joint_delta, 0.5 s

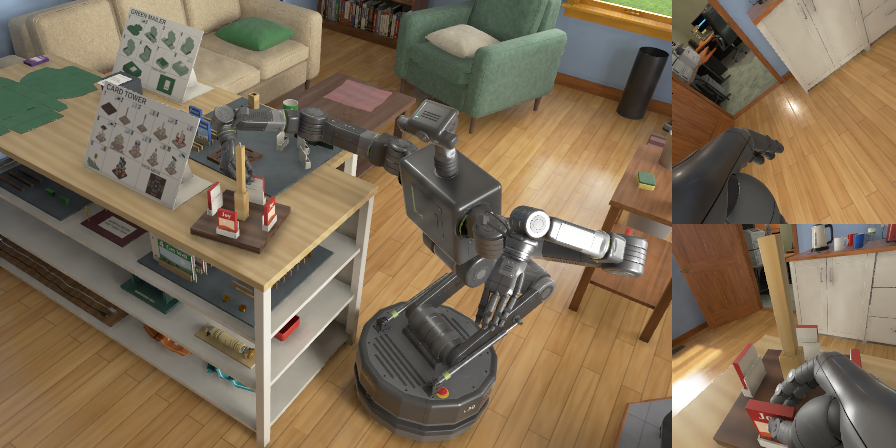R joints 111 62 -86 52 145 -98 -27, 536 -388 112, -46 56 -69, 75 66 4, 7, tips 15 36 124, 24 58 125, 7 58 125, -10 43 56, -22 42 51. L joints 87 127 -29 137 104 -87 50, 277 428 172, 0 0 -100, -86 -50 0, 96, tips 15 12 123, 21 -106 124, 4 -106 125, -13 -107 122, -28 -104 102. Torso joints 113. Base. Camera 1164 1124 1183, -43 -67 -60, -87 49 7

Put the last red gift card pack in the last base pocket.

R492501501502499505494493t500501500i500499500m500499500r500499500l501499501 B500500500
